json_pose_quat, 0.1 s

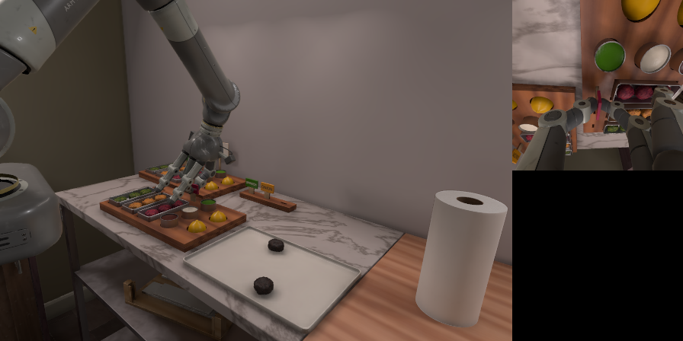R 546 194 67, -16 28 -95, -97 -24 9, 0, tips 0 -11 175, 30 104 173, 0 10 177, -30 103 173. Base. Camera 85 -621 392, 63 73 -28, 76 -65 3
{"arm": {"position": [0.546, 0.194, 0.067], "rotation": [0.060, -0.773, 0.613, 0.152], "gripper": 0.000, "thumb": [0.000, -0.011, 0.175], "index": [0.030, 0.104, 0.173], "middle": [0.000, 0.010, 0.177], "ring": [-0.030, 0.103, 0.173]}, "base": [0.000, 0.000, 0.000]}

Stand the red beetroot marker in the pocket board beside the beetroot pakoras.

{"arm": {"position": [0.546, 0.191, 0.064], "rotation": [0.072, -0.771, 0.611, 0.165], "thumb": [0.000, 0.012, 0.162], "index": [0.030, 0.109, 0.169], "middle": [0.000, -0.027, 0.155], "ring": [-0.030, 0.109, 0.170]}}
